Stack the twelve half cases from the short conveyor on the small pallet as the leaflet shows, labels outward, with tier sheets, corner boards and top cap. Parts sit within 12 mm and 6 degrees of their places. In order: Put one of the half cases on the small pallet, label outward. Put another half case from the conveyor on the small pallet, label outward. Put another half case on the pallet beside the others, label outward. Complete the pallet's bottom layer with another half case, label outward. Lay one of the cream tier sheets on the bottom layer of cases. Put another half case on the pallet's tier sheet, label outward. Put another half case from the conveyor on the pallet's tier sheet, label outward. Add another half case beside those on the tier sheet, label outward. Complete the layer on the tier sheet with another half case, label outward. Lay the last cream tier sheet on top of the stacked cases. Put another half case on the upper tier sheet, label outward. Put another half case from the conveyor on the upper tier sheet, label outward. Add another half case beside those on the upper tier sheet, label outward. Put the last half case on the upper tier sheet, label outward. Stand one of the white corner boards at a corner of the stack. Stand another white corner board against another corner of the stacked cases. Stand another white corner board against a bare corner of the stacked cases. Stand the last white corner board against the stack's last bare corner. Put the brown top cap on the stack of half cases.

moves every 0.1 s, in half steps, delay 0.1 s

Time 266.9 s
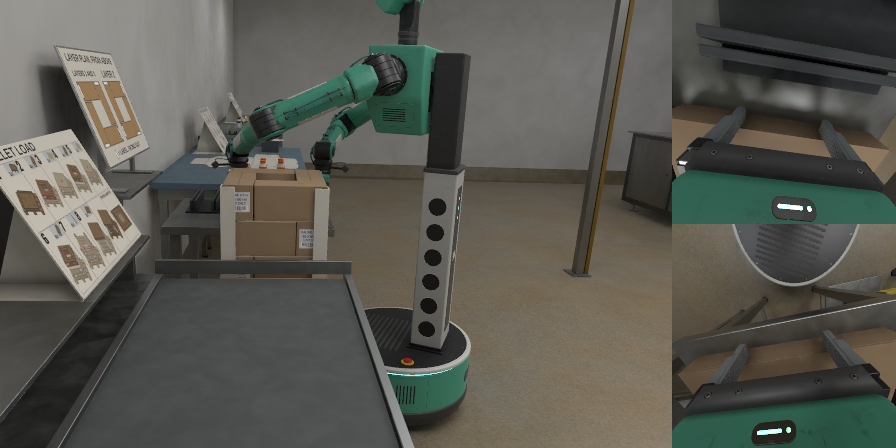C515 R489628778501600500508500400110e509552866 L405628771499600499492501600110e444540692

L514500503499500497500
R489498500
L514500501
hold
hold
L516502504
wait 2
R490484503 L516486502
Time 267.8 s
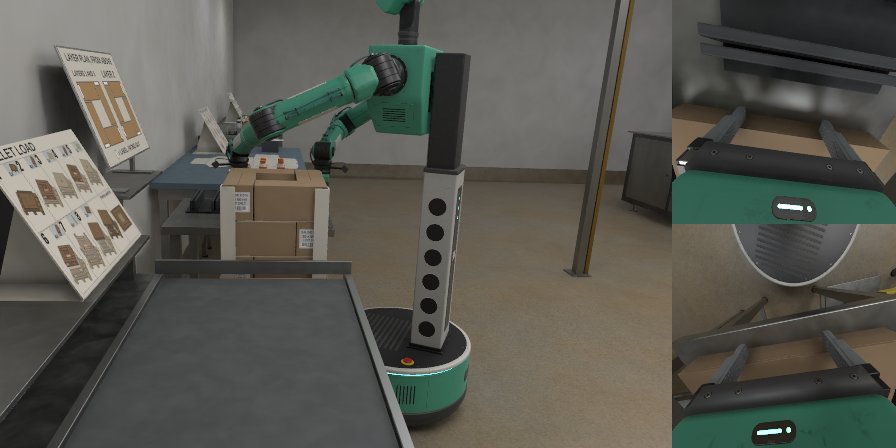C515 R489628778501600500508500400110e508552866 L405628771499600499492501600110e444540692

R490466503 L516468502
R488436502 L514438503
R488410502 L514414503
R489394500e473448509 L514398501
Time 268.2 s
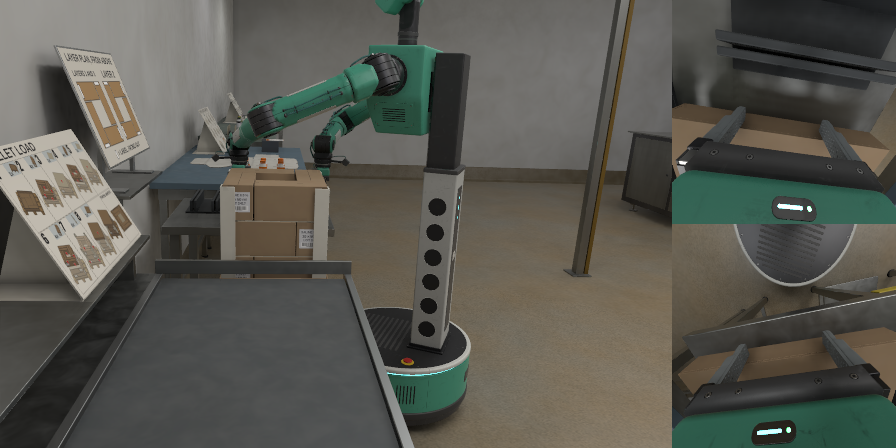C515 R489619778501600500508500400110e507550867 L405618771498600499491501600110e443537690

R489390496 L514392497
R485388488501498503500 L511392487
R483388478 L509392478e491450468
R481390471 L508394469501498496500e494450465
